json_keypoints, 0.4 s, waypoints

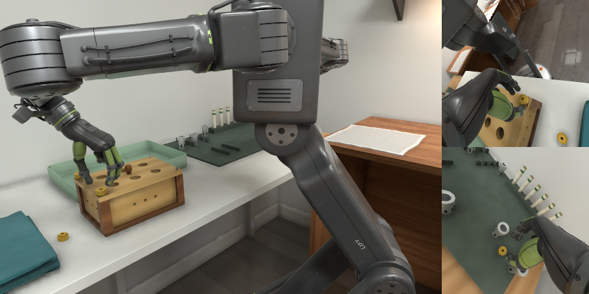R 50 -734 840, 0 0 -100, 98 -20 0, 35, tips 15 22 124, 24 72 125, 6 72 125, -10 40 66, -21 40 59. L 401 176 904, 0 0 -100, 98 17 0, 31, tips 15 -23 125, 24 -70 126, 6 -69 125, -10 -41 66, -22 -39 60. Base. Camera -26 768 1192, 22 -92 -31, -97 -22 -3
{"right": {"points": [50.2, -734.4, 960.0, 22.9, -728.7, 840.0, 76.9, -739.9, 839.9], "thumb": [15.2, 21.9, 123.7], "index": [23.6, 72.0, 125.1], "middle": [6.3, 72.3, 124.7], "ring": [-10.0, 40.3, 66.0], "little": [-21.2, 39.5, 59.2]}, "left": {"points": [400.4, 175.9, 1024.4, 426.0, 180.6, 904.5, 375.3, 171.6, 904.4], "thumb": [15.0, -23.3, 124.7], "index": [23.6, -70.1, 125.7], "middle": [5.9, -69.5, 125.2], "ring": [-9.7, -40.5, 65.8], "little": [-21.6, -39.1, 59.9]}, "base": [0.0, 0.0, 0.000]}

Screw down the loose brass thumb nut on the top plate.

{"right": {"points": [49.9, -734.0, 959.9, 22.6, -728.2, 840.0, 76.7, -739.5, 839.9], "thumb": [15.3, 21.8, 123.8], "index": [23.7, 71.7, 125.1], "ring": [-10.1, 40.4, 65.6], "little": [-20.9, 39.5, 59.2]}, "left": {"points": [400.4, 179.0, 1025.2, 420.6, 193.8, 905.1, 380.1, 161.8, 905.4], "thumb": [14.8, -23.4, 124.7], "index": [23.6, -70.3, 125.7], "middle": [5.9, -69.2, 125.1], "ring": [-9.7, -40.6, 65.5], "little": [-21.5, -39.1, 59.9]}, "base": [-0.1, 0.1, 0.000]}
